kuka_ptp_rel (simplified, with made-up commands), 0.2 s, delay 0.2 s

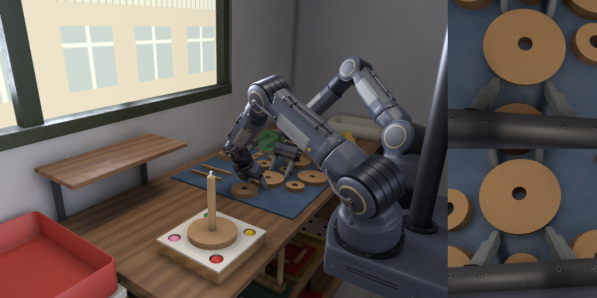R joints 25 48 4 87 17 48 62, 515 -250 25, 7 57 -82, 99 -13 0, 69. L joints -21 69 -7 73 32 43 78, 533 -109 24, -8 -56 -82, -99 13 0, 69. Torso joints 497. Base. Camera -85 923 591, 57 -75 -34, -80 -60 0

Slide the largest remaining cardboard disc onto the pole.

; hold
